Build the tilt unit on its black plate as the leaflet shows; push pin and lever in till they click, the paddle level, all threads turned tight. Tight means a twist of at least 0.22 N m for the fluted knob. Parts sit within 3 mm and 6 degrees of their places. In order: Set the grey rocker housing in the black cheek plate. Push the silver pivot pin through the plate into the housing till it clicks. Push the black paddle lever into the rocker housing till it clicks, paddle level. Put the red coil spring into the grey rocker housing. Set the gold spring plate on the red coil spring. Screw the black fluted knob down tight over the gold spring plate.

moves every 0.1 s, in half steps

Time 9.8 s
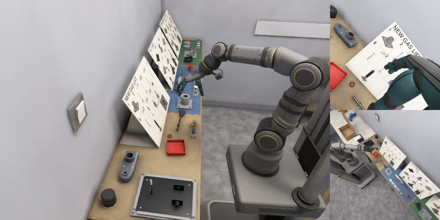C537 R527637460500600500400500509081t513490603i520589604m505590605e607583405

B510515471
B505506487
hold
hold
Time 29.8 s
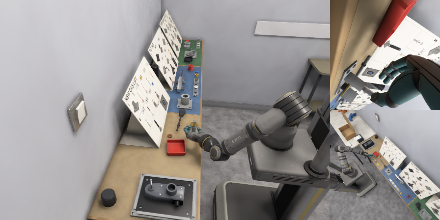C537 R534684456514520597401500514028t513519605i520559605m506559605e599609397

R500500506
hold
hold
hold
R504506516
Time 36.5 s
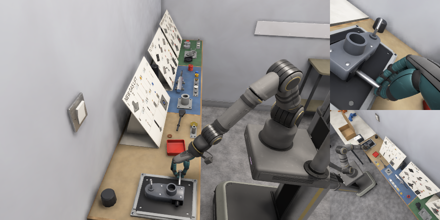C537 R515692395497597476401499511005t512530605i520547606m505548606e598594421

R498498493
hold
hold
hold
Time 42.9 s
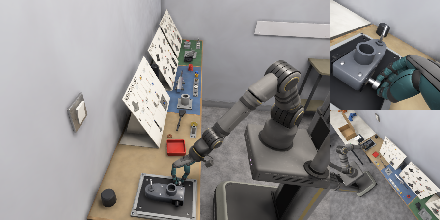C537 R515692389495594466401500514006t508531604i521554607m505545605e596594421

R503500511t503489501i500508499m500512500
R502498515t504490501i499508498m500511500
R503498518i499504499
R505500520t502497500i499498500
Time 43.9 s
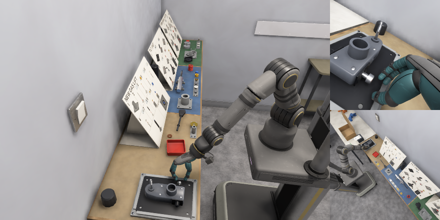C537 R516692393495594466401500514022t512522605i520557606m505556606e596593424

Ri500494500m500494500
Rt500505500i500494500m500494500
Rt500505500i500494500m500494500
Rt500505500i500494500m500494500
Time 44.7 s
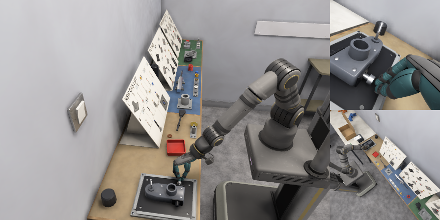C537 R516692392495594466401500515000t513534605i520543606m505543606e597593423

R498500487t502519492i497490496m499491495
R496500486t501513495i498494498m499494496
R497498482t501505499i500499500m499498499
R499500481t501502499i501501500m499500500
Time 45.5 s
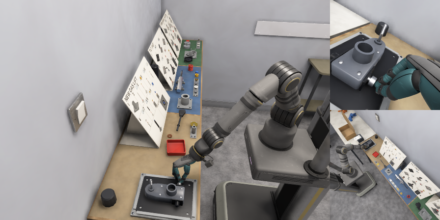C537 R515692389495594467401500515000t512534604i519539604m504541605e597594420

Rm501499499
hold
R499498487
R500498485t500504499i502502500
hold
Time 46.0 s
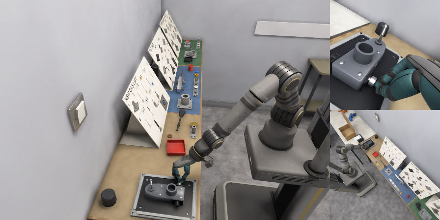C537 R515692389495594467401500515000t512534604i519539604m505541605e597594420

R499500487
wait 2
Ri501503501
hold
R501498488
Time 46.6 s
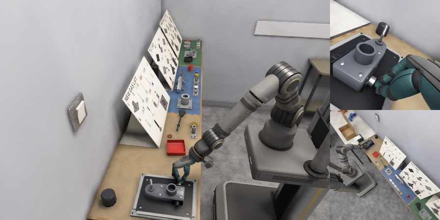C537 R515692389495594467401500515000t512534604i519539604m506541605e597595419

hold
R501498488
Rt500503499
hold
hold
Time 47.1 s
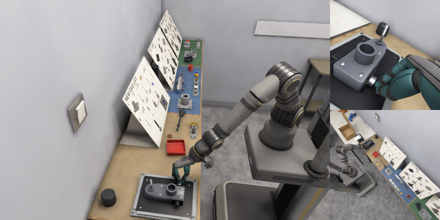C537 R515692388495594467401500515000t511534604i519539605m506541605e597595419

R502486507t500501499i502505501m500501500
R504472528t500491500i504514502m501511501
R507450556500500500500t500480500i503523502m501518501
R508440579502500499500t500478500i502524500m500518500
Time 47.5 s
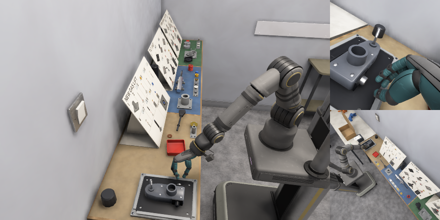C537 R515687394495594466401500515019t512522604i522554607m506554606e599592424

R509452598507500498500t500484500i499517499m499517500
R508476615511502497500i498509499
R508494623511502497500
R509500627511502497500
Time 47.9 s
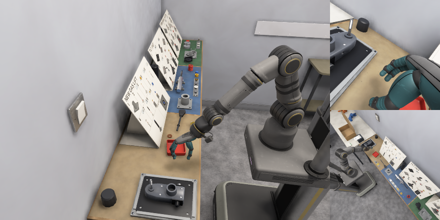C537 R517683411496596472401500516043t512511604i521567606m505566606e603587437

R509500627511502497500t501500501
R508500629511504497500t501501501i499499500
R508500629511504497500
R508500629511504497500t501501500
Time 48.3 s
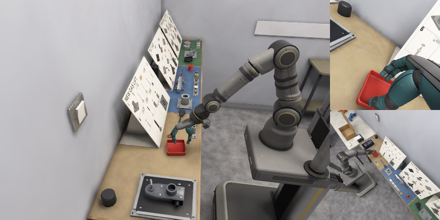C537 R519683437497598479401501517043t512511605i520567606m505567606e605586448

R510500630511504497500
R510500630511504497500
R510500630513504499500
R510500630513502499500
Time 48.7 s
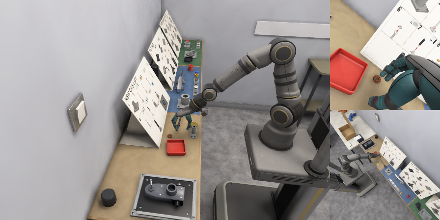C537 R520683457498599485402501519042t513512605i520567606m505567606e608587458

R509500627511502497500
R509500627511504497500
R509500627511504497500
R511502626513504498500
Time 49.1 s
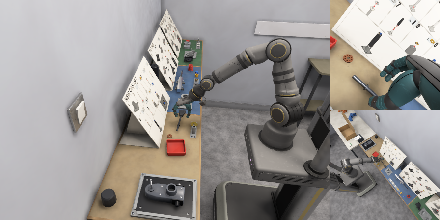C537 R522683483499600493402501521042t513512605i520567606m505567606e610590467

R509504626513502498500
R510510615511502499500
R505526583507502498500
R504540543504502499500
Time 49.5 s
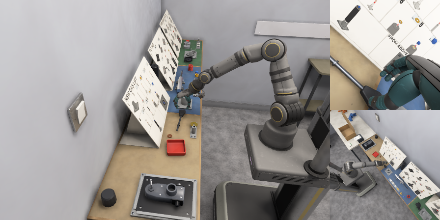C537 R523686501500600499402501522042t513512605i520567606m505567606e610594475

R501536513
hold
hold
hold
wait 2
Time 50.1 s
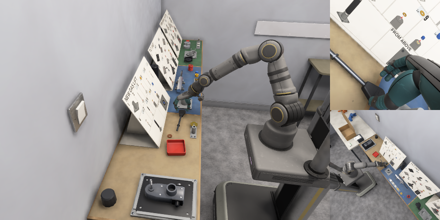C537 R523689502500600500403500522042t513512605i520567606m505567606e608595477

R498500499
hold
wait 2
R497516497
R495534496
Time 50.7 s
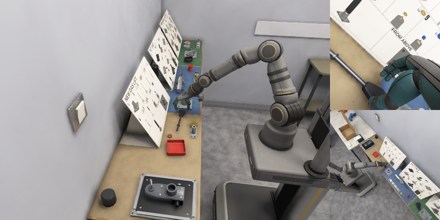C537 R523690502500600500403500522042t513512605i520567606m505567606e608596477

R495546496
R498546499
R500530500
hold
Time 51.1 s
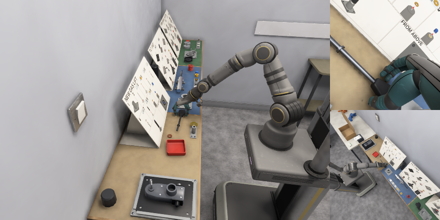C537 R523698501500600500403500522042t513512605i520567606m505567606e604599479

R500504500
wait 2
Rt500505500i500495500m500495500
hold
Rt500505500i500494500m500495500
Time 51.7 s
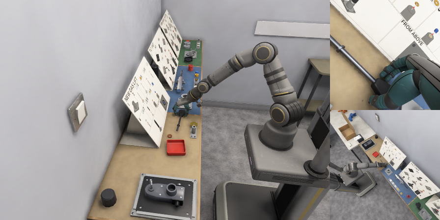C537 R523698501500600500403500522037t513515605i520564606m505564605e604599479

Rt500505500i500493500m500495500
Rt500505500i500493500m500495500
Rt500505500i500493500m500495500
Rt500505500i500492500m500495500
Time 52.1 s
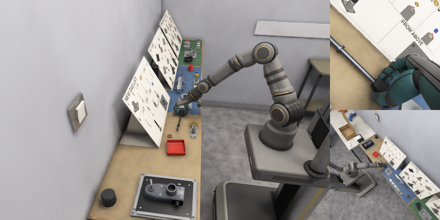C537 R523698501500600500403500522026t513520605i520558606m505558606e604599479

Rt500503500i500492499m500499500
Rt500500499i500491499
hold
Rt500508498i499496498m500495498
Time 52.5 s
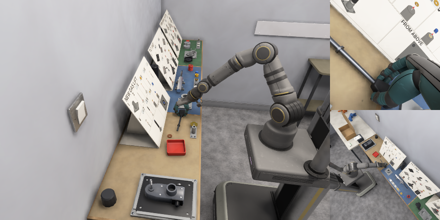C537 R523698501500600500403500522023t513519605i521552606m505558606e604599479

Rt501516497i499494498m500493498
Rt502521495i498493497m500491497
R500500500t502519495i499492497
hold
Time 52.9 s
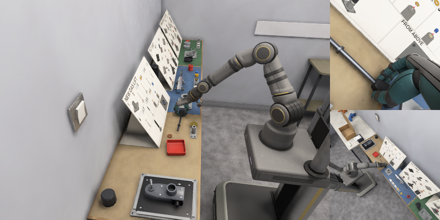C537 R523698501500600500403500522020t513522605i520552605m506557605e604599479

hold
Rt502517495
hold
hold
Rt501517495
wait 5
R500474500
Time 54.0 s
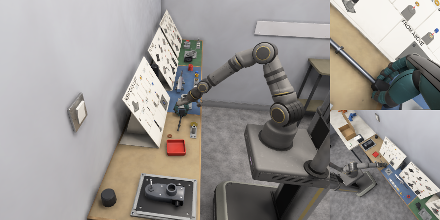C537 R523698501500600500403500522019t513522605i521552605m506557605e604599479

R500448500
R500430500
R500434500
R498456499
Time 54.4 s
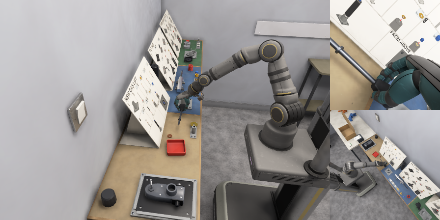C537 R523687501500600500403500522019t513522605i521552605m506557605e608595476

hold
hold
hold
R495490476
R488480449
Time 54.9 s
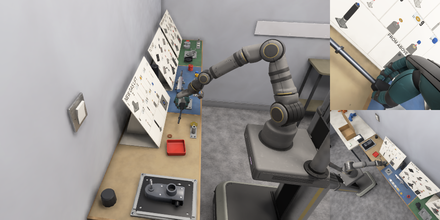C537 R522685500500600500403500522019t513522605i521552605m506557605e609594475

R481468413500498500500
R476464395
R474468380500498500500
R473478376500498500500
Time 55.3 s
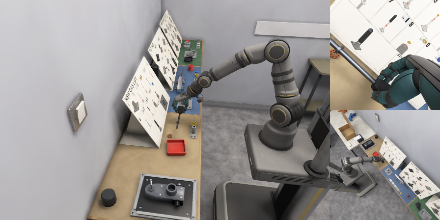C537 R519680483500600500402500522019t513522605i521552605m506557605e607589463

R473486376500496500500
R473494376
R472498373500496500500
R473500371
